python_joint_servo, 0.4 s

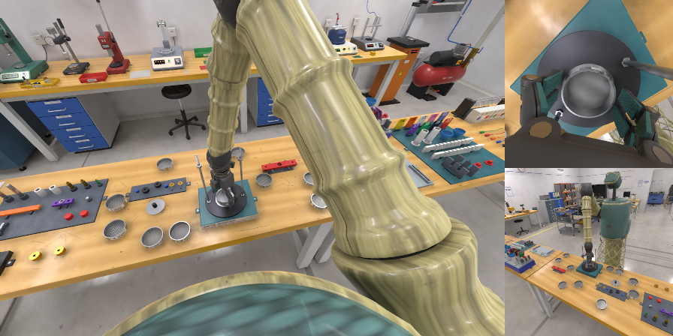R joints 127 -10 13 110 -13 -17 87, 653 -43 77, -1 0 -100, -85 -53 1, 94. Torso joints 713. Base. Head -15 46. Camera 128 -21 782, 67 -18 -72, -26 -97 0
arm.servo_j([2.215, -0.180, 0.222, 1.919, -0.231, -0.299, 1.513])
arm.gripper.move(0.094)
torso.move(0.713)
base.move(0.000, 0.000, 0.000)
head.move(-0.264, 0.805)

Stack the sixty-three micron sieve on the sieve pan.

arm.servo_j([2.325, -0.149, 0.252, 1.953, -0.217, -0.379, 1.498])
